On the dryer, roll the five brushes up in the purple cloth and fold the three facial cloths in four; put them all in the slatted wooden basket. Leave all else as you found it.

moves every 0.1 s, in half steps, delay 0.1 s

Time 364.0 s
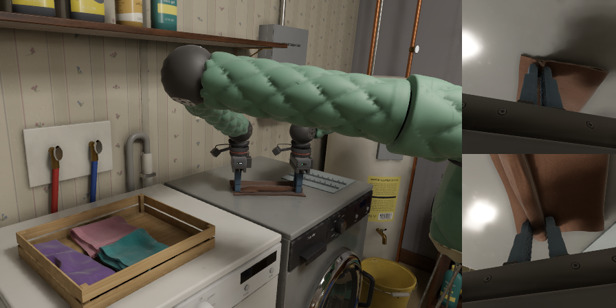C514 R563608542500600501495499600021e667530608 L509608539501600499495501600020e480503425

R501498490 L501498490
R501498490500500500508 L501498490500500500508
R501498490 L502498489
R501498490500500500504 L501498490500500500504
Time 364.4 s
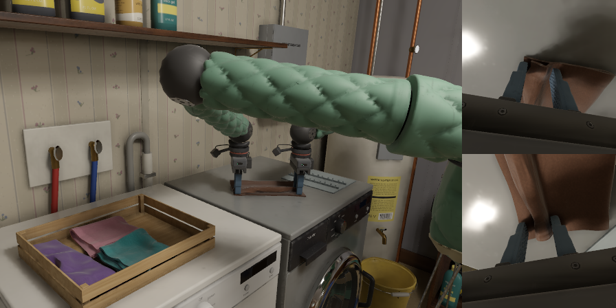C514 R563608541500600501495499600034e666530608 L509608537501600500495500600034e480503423

R501498490 L501498490
R501498490 L500498492
hold
R501496496 L501496496
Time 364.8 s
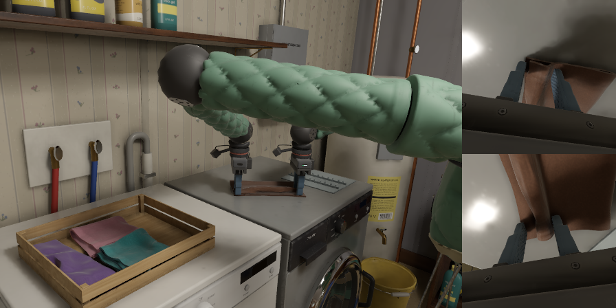C514 R563608539500600500495500600038e666530608 L509608536500600500495500600038e480503422

hold
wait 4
L503498500
Le503504514
hold
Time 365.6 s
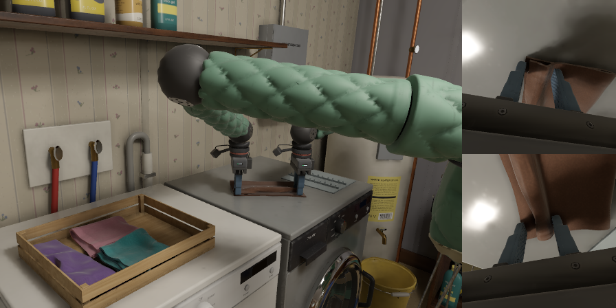C514 R563608539500600500495500600038e666530608 L509608536500600500495500600037e480503423

L501498499
hold
hold
R501484499 L500486497
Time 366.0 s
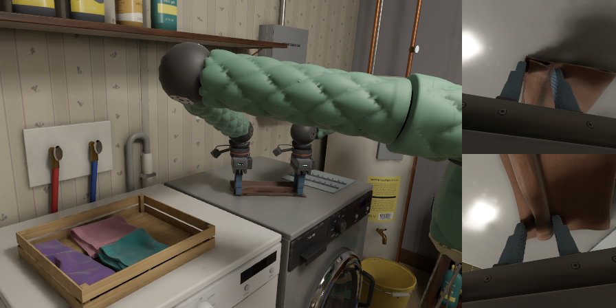C514 R563608539500600500495500600038e666530608 L509608536500600500495500600037e480502423

R501472499500502500500 L500476497501504501503
R500466497500504500500 L501470499501506501500
R501468499500506500500 L503474497500508500500
R501468501500506500500 L501478499500512500500
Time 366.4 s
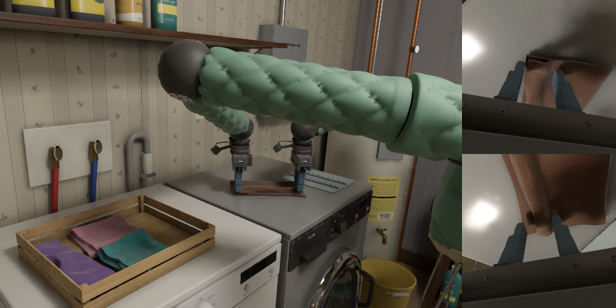C514 R563603539500600500497500600038e666528608 L509604536500600500498500600040e480500422

R504468507500506500500 L500482500500514500500
R509470511500508500500 L500482503500518500500
R513470518500510500503 L500484503500522500500
R516472524500510500500 L500484503500526500500e503504514
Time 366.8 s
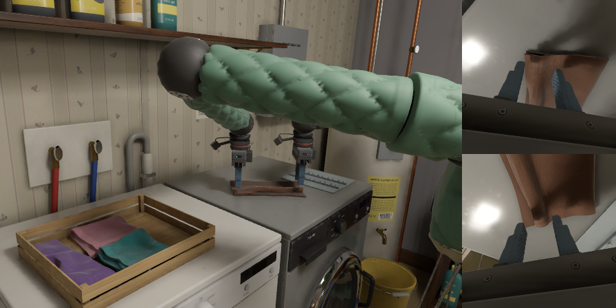C514 R564597542500600500503500600038e670525609 L509600536500600500509500600040e480500421

R519472529500510500500 L500486503500528500503e503504514
R524472533500510500500 L500486506500530500500e503504514
R525472535500512500500 L500488506500532500500
R527472539500512500500e540488505 L500488506500534500500
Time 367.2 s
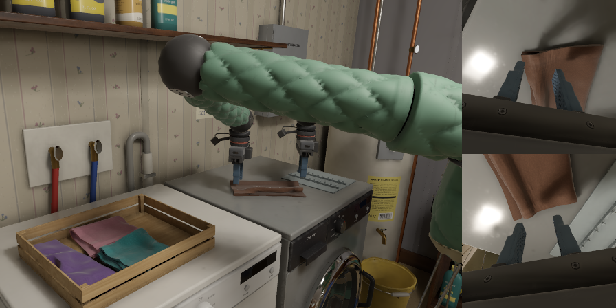C514 R568592548500600500510500600041e678522610 L509598538500600500530500596043e480499422

R528474540500512500500e543490504 L500490506500536500500
R530474542500512500500e542490502 L500492506501536501500
R530474542500512500503 L500492506501534501500
R530476542500510500500 L500494506501534499500
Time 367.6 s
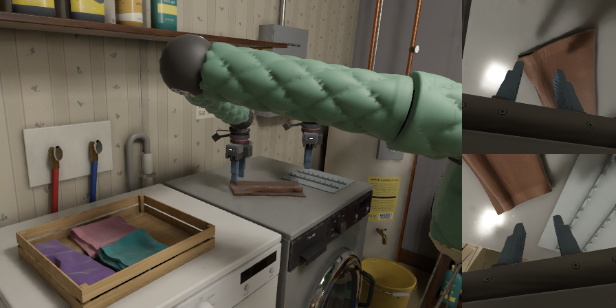C514 R574587557500600500519500598041e688519611 L509597539500600500553500585043e480499423

R529476542500510500504 L499494507501534499500
R531476540501512499500 L500498506500532500500
R531476537501512499500 L500498506500532500500
R532476542500510500500 L502498507500532500500e505510521
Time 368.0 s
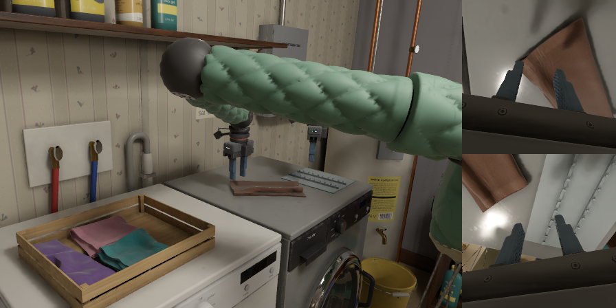C514 R580583566500600500526500596045e699518611 L509596541500600500571500570043e480501424

R534476543500510500500 L502498507500532500500
R538476544501510501500 L503496508500534500500
R540478546501510501503e542490493 L502498507500534500500
R541480547501510499500e547494494 L502498507501534501500
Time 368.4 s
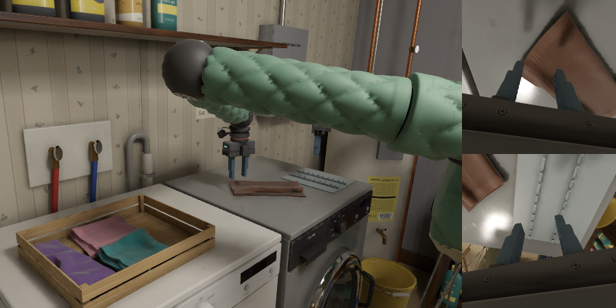C514 R587578575499600500533500594045e710517609 L509596543501600500586500551043e481502426

R541480550501512499500e545496493 L503500508501534501500
R544480552500512500500 L505500510500534500500
R545480554500510500500 L505502510500534500500
R547480555500510500500 L503500508500536500500e506512525
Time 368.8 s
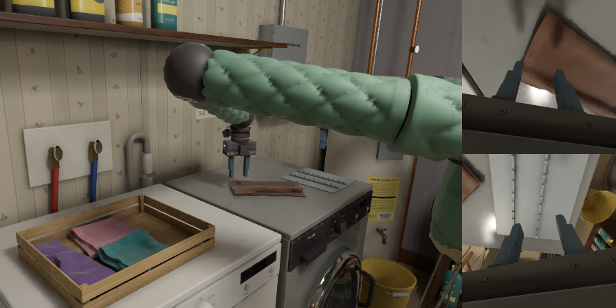C514 R596575586499600500540500591048e722516607 L510597546500600500596500529043e481503428

R544482550501510499503 L503502508500534500500
R529486530 L502500504500522500500
R512492508500502500500
R501496499
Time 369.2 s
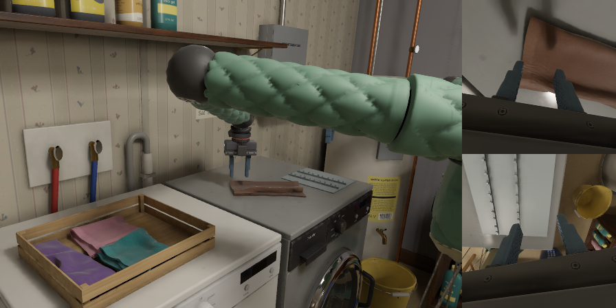C514 R603572595500600500545500589051e729516605 L510597547500600500599500510043e482504429

hold
R500498497 L501496499
L501496499
hold
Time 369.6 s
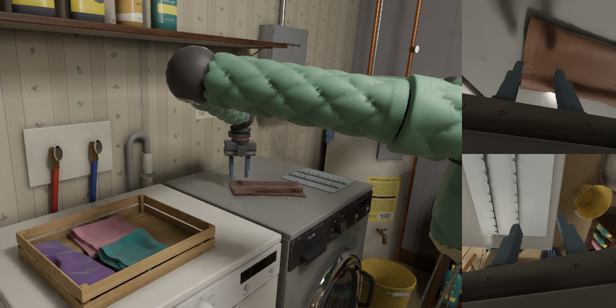C514 R603572595500600500545500589051e730516605 L510597548500600500599500511043e482504429

hold
hold
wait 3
L498496496
hold
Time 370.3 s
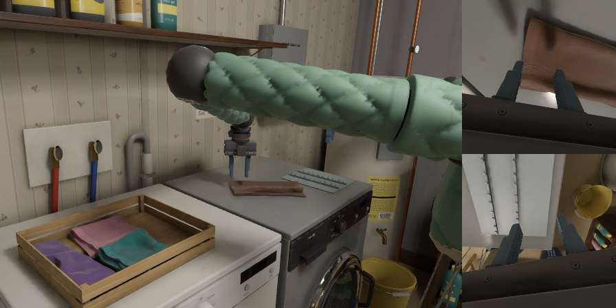C514 R603572595500600500545500589051e730516605 L510597547500600500599500511043e482504429

hold
hold
L501510496
L503522494
